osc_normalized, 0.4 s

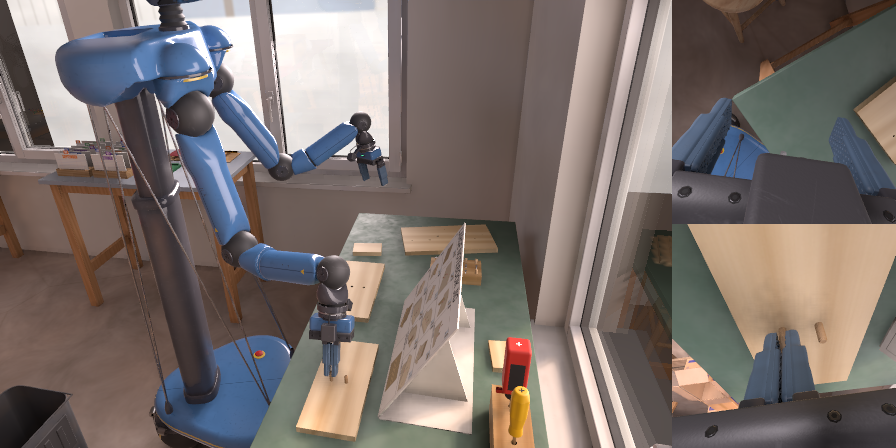R 368 -584 844, -10 -38 -92, 96 -26 0, 6. L 591 261 953, 21 2 -98, 54 -84 10, 94. Base. Camera 363 -1434 1648, 4 89 -46, 100 -7 -6

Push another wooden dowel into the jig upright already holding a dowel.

[-0.001, 0.000, -0.063, 0.000, 0.000, 0.000, 1.00, 0.000, 0.000, 0.000, 0.000, 0.000, 0.000, -1.00, 0.000, 0.000, 0.000]
